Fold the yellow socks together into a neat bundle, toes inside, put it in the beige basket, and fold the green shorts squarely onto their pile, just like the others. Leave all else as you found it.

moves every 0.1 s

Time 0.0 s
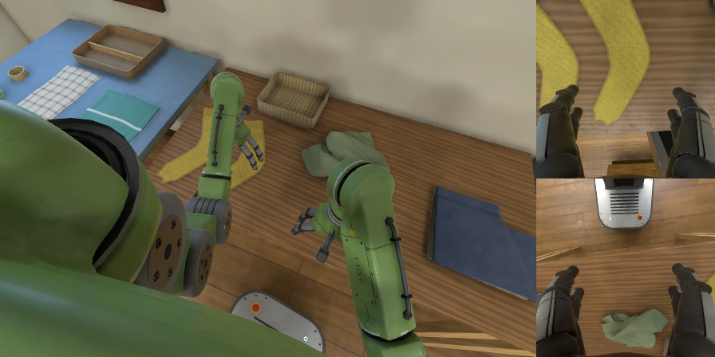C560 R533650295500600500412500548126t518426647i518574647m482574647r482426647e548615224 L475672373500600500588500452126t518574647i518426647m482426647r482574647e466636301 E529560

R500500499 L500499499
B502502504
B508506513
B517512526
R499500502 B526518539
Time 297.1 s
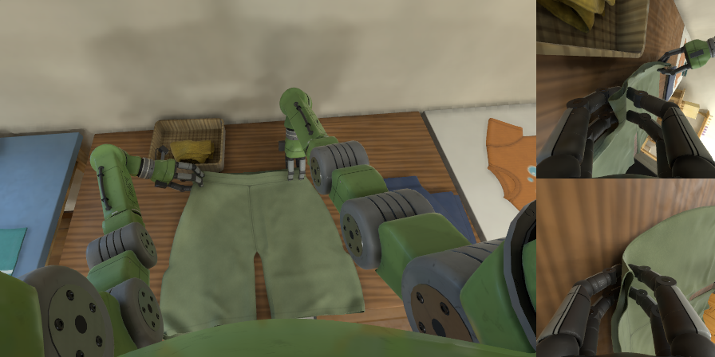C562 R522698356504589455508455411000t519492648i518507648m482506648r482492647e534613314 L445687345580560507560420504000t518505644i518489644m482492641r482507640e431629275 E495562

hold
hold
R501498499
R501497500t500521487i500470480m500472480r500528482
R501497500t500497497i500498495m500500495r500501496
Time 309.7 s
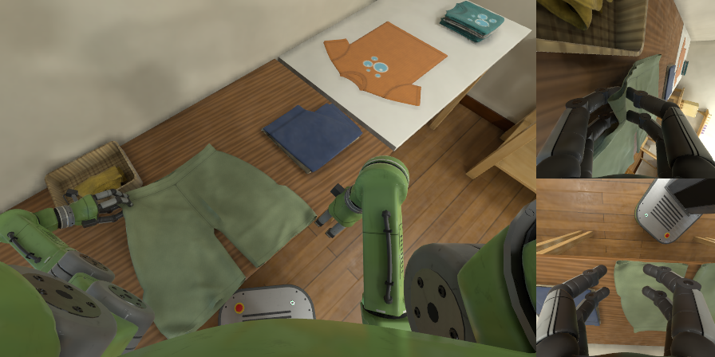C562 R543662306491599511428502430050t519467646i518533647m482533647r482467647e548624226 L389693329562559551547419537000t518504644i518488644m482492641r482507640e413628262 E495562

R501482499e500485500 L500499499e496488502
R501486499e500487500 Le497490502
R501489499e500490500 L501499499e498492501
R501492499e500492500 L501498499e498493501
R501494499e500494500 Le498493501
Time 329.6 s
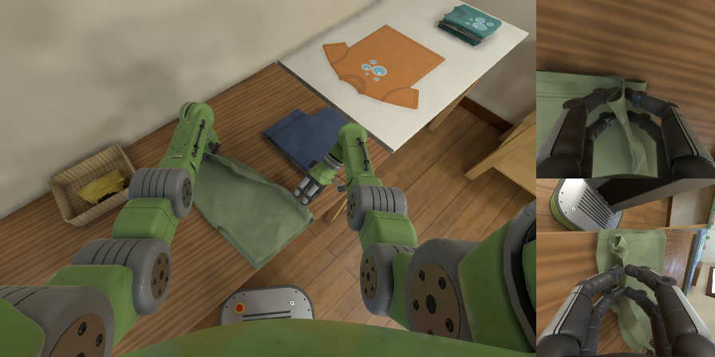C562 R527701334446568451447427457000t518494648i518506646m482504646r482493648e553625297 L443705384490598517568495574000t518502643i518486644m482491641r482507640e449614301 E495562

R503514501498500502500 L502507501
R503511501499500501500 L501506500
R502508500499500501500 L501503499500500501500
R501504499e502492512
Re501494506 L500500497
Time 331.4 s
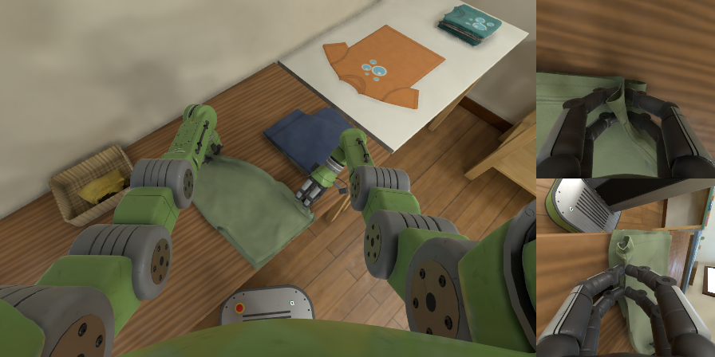C563 R529708335443564449450423460000t518494648i518506646m482504646r482493647e556622305 L444708384489598516568496574000t518502643i518486644m482491641r482507640e450613304 E495562

R504499497
R504499497
hold
hold
hold
R500497498t500528482i500466476m500467476r500536475 L501498498t501522504i500493503m500486506r500516507
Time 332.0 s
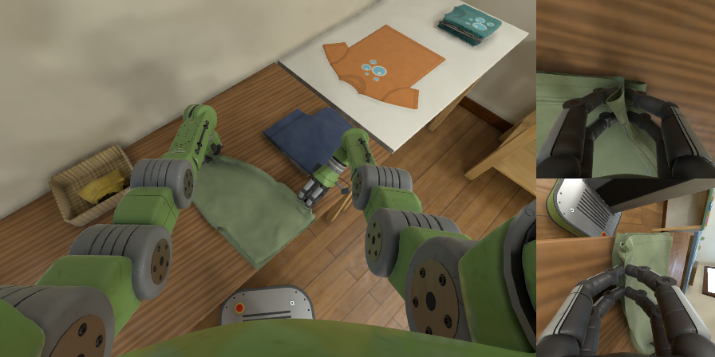C563 R531708335443564449450423460000t518494648i518506646m482504646r482493647e557622305 L444708384489598516568496574000t518502643i518486644m482491641r482507640e450613304 E495562

R500496499t500512491i500483489m500485489r500518488 L501497498t501531504i500485504m500477507r500525508
R501496498t500493497i500506498m500508498r500496497 L501495499t501536503i500480504m500472506r500531507
R501495498t500486499i500514500m500516501r500487499 L501495499t500514501i500488502m500486502r500514502
R501495499t500486500i500517502m500518502r500486500 L501495499t500499500i500497500m500498499r500502499
Ri500513502m500514502 L501496499t500497500i500507498m500508498r500492498
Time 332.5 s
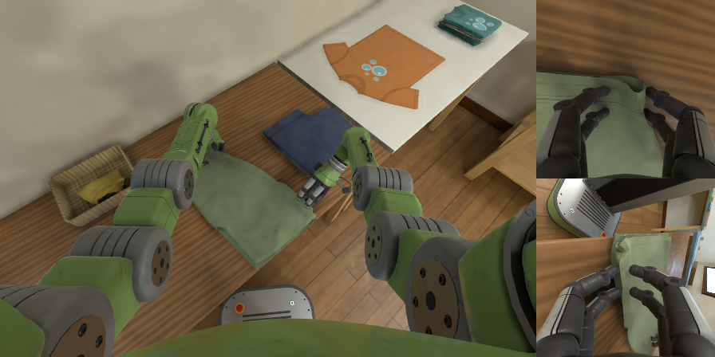C562 R531707336443564448450423460018t518482646i518516646m482516646r482483646e557622305 L444707385489598516568496574047t519533647i518470647m482468648r482532647e450613304 E495562

R500497499t500497500i500505501m500505501r500496501 Lt500488497i500523493m500524493r500476493
Lt500479493i500536485m500535486r500465486
R499498498i500499500m500499500r500501500 Li500528489m500528489r500472489
Rt500505499i500493498m500493498r500507498 Lt500491498i500512497m500511497r500489497
Rt500508497i500488496m500488496r500512496 Lt500499502i500499504m500504501r500496501
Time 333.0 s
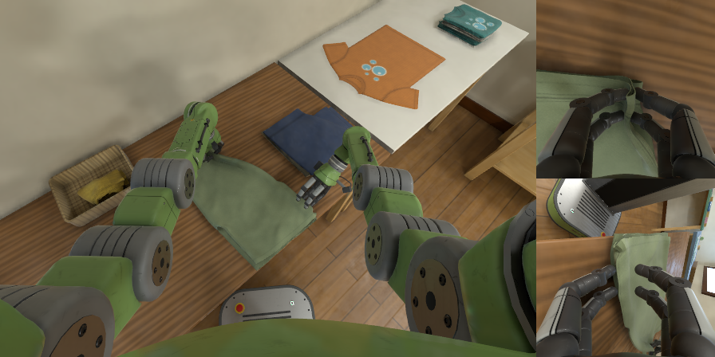C563 R531706336443564448450423460024t518480646i518520646m482521646r482480646e557621305 L445707385489598516568496574001t519516642i518499638m482492641r482509641e450612304 E495562

Rt500507498r500510497 Lt500501502i500496504m500501502r500499502
Ri500495499m500495499r500505499 Lt500502502i500495504m500500502r500500502
Rt500500501i500501501m500501501r500499501 Li500496503m500499502r500501502
Ri500503502m500503502 Lt500502502i500496503m500498502r500501502
Rt500499501r500498501
Rm500502501r500498501 Lr500501501
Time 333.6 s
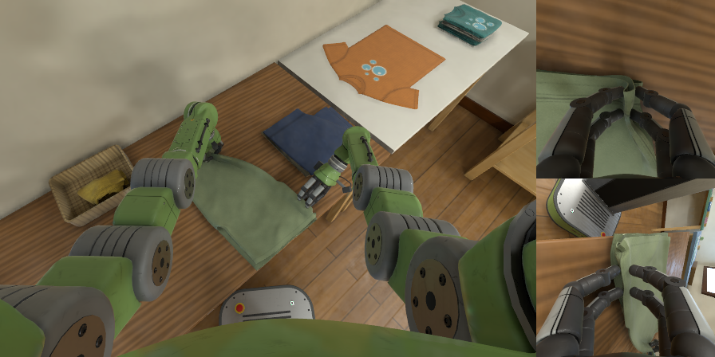C563 R531706336443564448450423460012t518485645i518513645m482514645r482487645e557621305 L445707385489598516568496574011t519519646i518492645m482490645r482511645e450612304 E495562

Ri500502501m500502501r500498501 Li500499501
R503496501t500499501r500498501 L503498500501500499500i500499501m500499501r500501501
R508492505r500498501 L508497505502501498500i500499501
R512486509502499500500 L513495509504503497500
R513482510505498499500t500497501i500505501m500504501r500496501 L517492510505506497500
R512479509509496498500t500495501i500506501m500506501r500494501e499502487 L517487507506509499500
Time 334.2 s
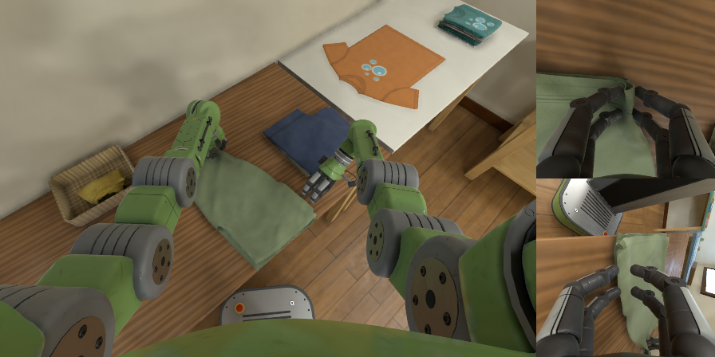C563 R536702340444566450450425457015t518484646i518515646m482515646r482484646e559619306 L450705388493598521571490570013t519519646i518490646m482489646r482512646e451612304 E495562

R509478505511493497500t500496500r500495500 L515480503506510501500
R505477503512492497500m500503500 L512477497505511502500i500492500m500493500r500506500e504515481
R502479501512492498500 L508478493503512502500t500505500i500486500m500485500r500511500
R500480502511491499500 L505479491501512503500t500509500i500483500m500484500r500515500
R499481503511490500500 L504481490500512504500
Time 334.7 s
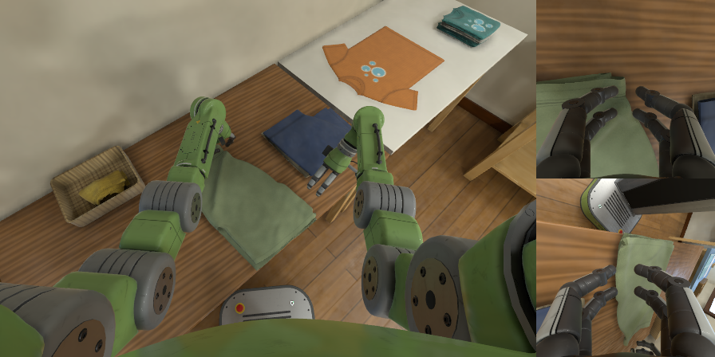C562 R539694343453578458454438437024t518480647i518520647m482520647r482480646e556622296 L456697389495596529583488555023t519521646i518482646m482480646r482519646e453620295 E495562

R499482503511490500500 L504483489500512504500
R499483502511490500500 L503483487500512504500
R498483502510490500500 L502483484500512504500
R498483502510490500500 L501483482499512503500
R497483503511490499500 L500484480499512503500
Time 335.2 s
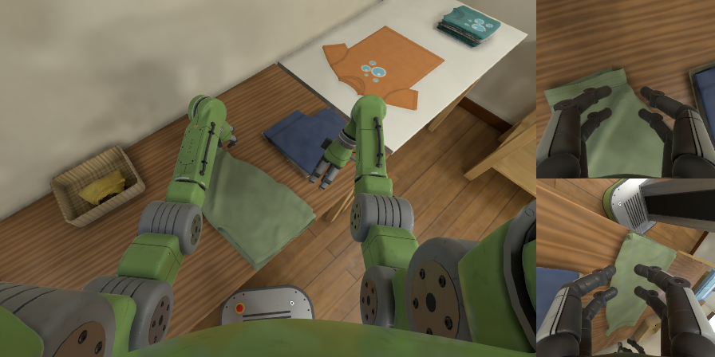C562 R539684345461586468468454417024t518480647i518520647m482520647r482480646e553622289 L457687381494595530594495533039t519527646i518472646m482472646r482528646e453623285 E495562

R496485503511490499500 L498485479499511504500
R496488502509492500500 L497488480499510503500
R498491502506494500500 L497491484500507502500
R499494501504496500500 L497495490500504502500
L498498495499502501500
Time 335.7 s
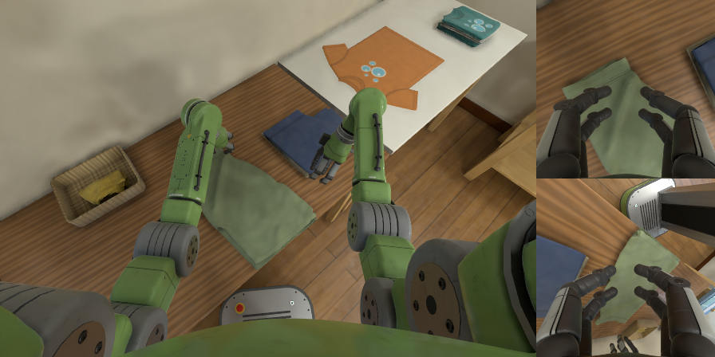C562 R538678348466591476480468408024t518480647i518520647m482520647r482480646e552623286 L456681373494595531598500518039t519527646i518472646m482472646r482528646e453626277 E495562

hold
hold
hold
hold
hold
B501496502
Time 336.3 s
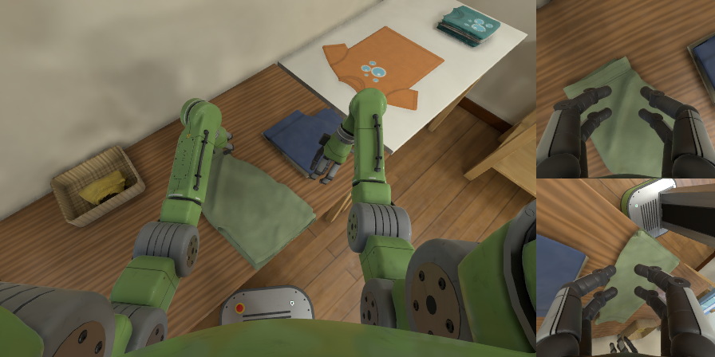C562 R538678347465591476480468407024t518480647i518520647m482520647r482480646e551623285 L456681373494595530598501517039t519527646i518472646m482472646r482528646e452625277 E495562

B502490506
B503483512
B505476516
R503500500 B507469521
B509463525
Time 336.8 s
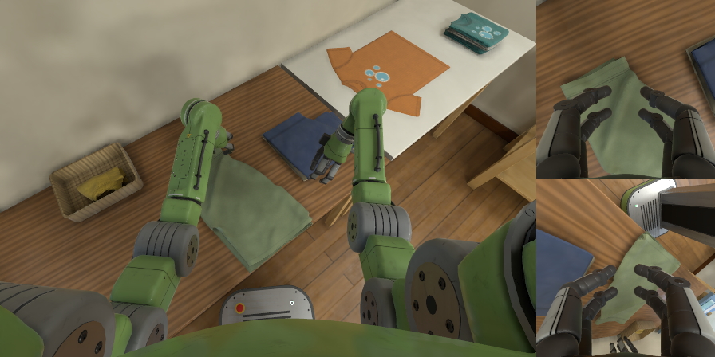C562 R539678348466591476480468407024t518480647i518520647m482520647r482480646e553623286 L457681373494595530598500517039t519527646i518472646m482472646r482528646e454625277 E495562

B510457529
B511452532
B512447535
B513444537
B514441540
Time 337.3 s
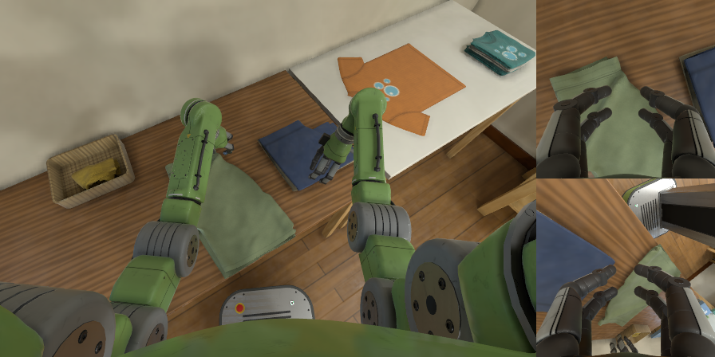C562 R538678348466591476480468407024t518480647i518520647m482520647r482480646e552623286 L456681373494595530598500517039t519527646i518472646m482472646r482528646e453625277 E495562

B515439541
B516436543
B516436543
B516436543
B515437542
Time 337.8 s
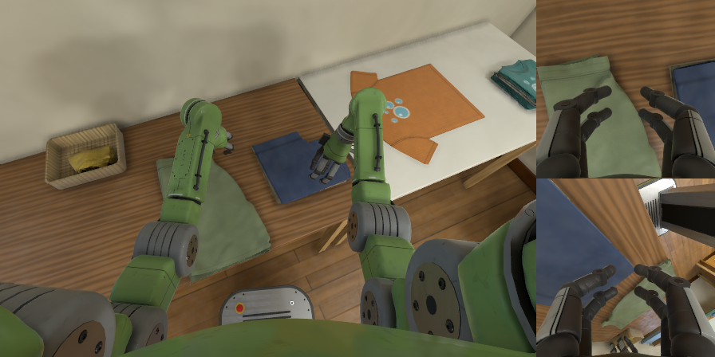C562 R538678348465591476480468407024t518480647i518520647m482520647r482480646e553623288 L456681373494595530598501517039t519527646i518472646m482472646r482528646e455625277 E495562

B515438541
B514442539
B513446537
B512449535
B510453531
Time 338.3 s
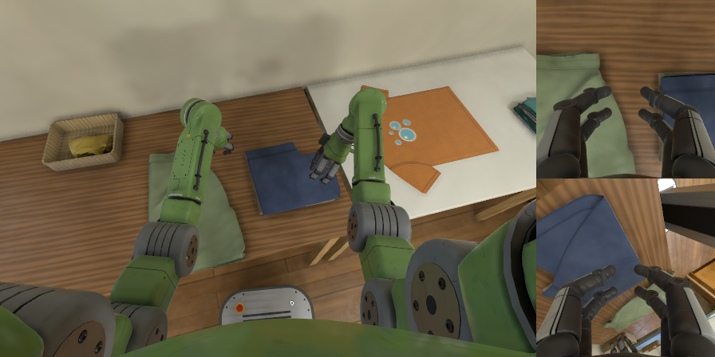C562 R537678347465591476480468407024t518480647i518520647m482520647r482480646e551623285 L456681373494595530598501517039t519527646i518472646m482472646r482528646e452625277 E495562

B509459527
B508465523
B507471519
B505478515
B503486510
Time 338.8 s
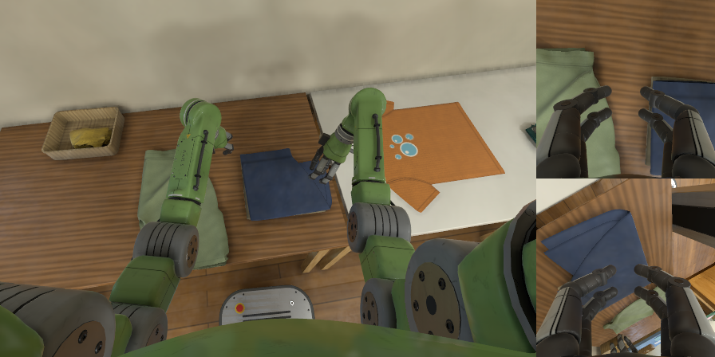C562 R537678347465591476480468408024t518480647i518520647m482520647r482480646e550623285 L455681372494595530598501517039t519527646i518472646m482472646r482528646e451625276 E495562

B501493505
L498499498
hold
hold
hold
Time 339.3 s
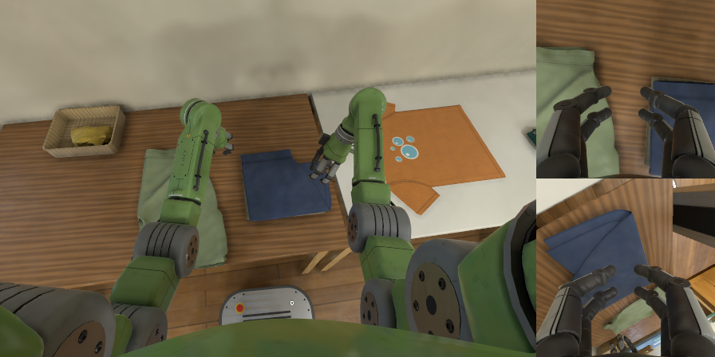C562 R538678347466591476480468407024t518480647i518520647m482520647r482480646e552623286 L456681373494595530598500517039t519527646i518472646m482472646r482528646e453625277 E495562

hold
R495500498501499500500t500496500i500504500m500503500r500497500 L497499498500503501500t500504500i500496500m500496500r500504500
R487499496502498499500t500491500i500509500m500509500r500491500 L492499495499506501500t500506500i500495500m500495500r500505500
R477499494503497498500t500488500i500512500m500512500r500488500 L485499491498509501500
R470499493504497497500i500510500 L480500489498512502500
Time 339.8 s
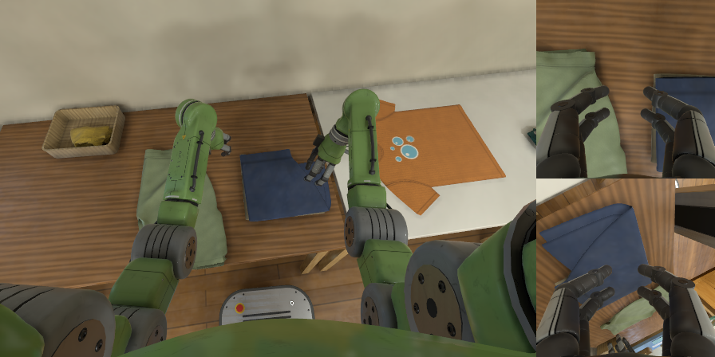C562 R534678346467591477482470407035t518474647i518525647m482525647r482475646e549624283 L454681371495595529599502511047t519532646i518469646m482468646r482531646e451626275 E495562

R463500492504496497500 L477500487497515502500
R460501492505495497500 L475500486496517503500
R458502492505494497500 L474501484496518503500
R459503492505495497500 L475502483496518503500
R460503492506495497500 L476501482496519503500
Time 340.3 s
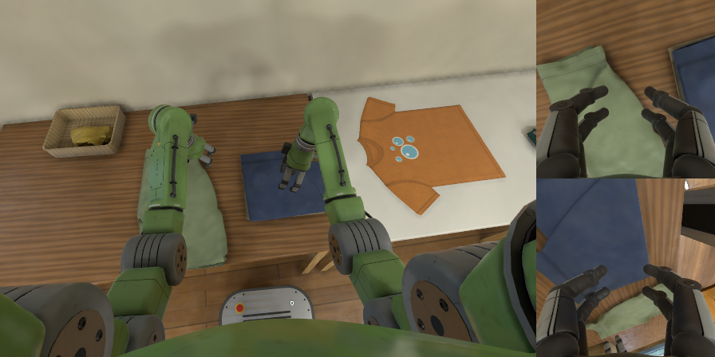C562 R512680343475595483489480403050t518467647i518533647m482533647r482467646e542628278 L440682363499597524597506478050t519533646i518468646m482467646r482533646e447627271 E495562

R460504492506495497500 L476501482496519503500
R460504492506494497500 L476502481496518503500
R461504492506494497500 L476502481496518503500
R462505493506495497500 L477503481496518503500
R462506493505495498500 L478504480496518503500
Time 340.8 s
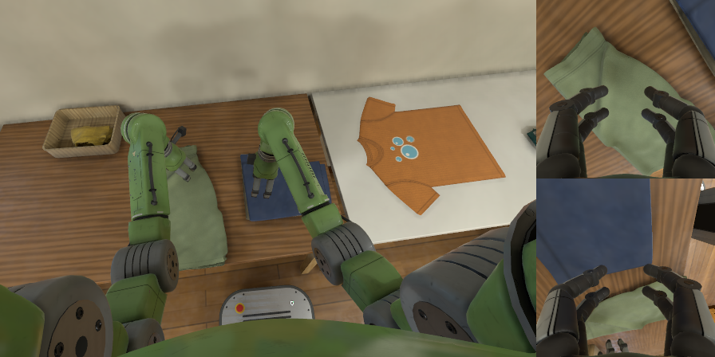C562 R491683340483598491498491400050t518467647i518533647m482533647r482467646e535630276 L428683354501598517583509446050t519533646i518468646m482467646r482533646e443628268 E495562

R462506493505495498500 L479504479496518503500
R463506492506495497500 L478503479496519504500
R464507493506495497500 L479504478496519504500
R464507494505495497500 L480505478496518503500
R464510493503495497500 L480507478496518502500
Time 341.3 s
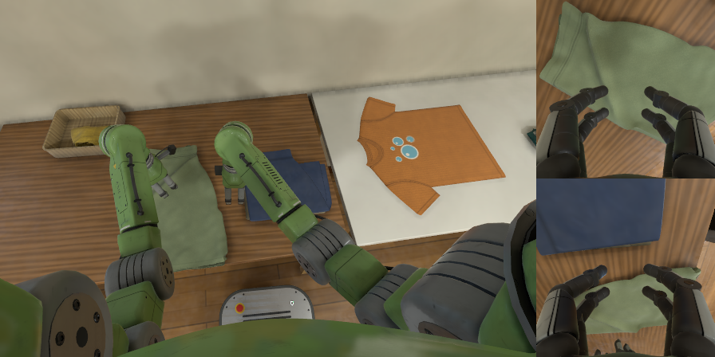C562 R473686337489599498507499400050t518467647i518533647m482533647r482467646e526629277 L417685344500599511562509422050t519533646i518468646m482467646r482533646e441630263 E495562

R465514494501495497500 L480510477496518502500
R466518494501496496500 L481516476496518502500
R467519495501496496500 L482521475496518501500
R471519495501496497500 L484523476496517501500
R476517496501497498500 L487521479497514501500
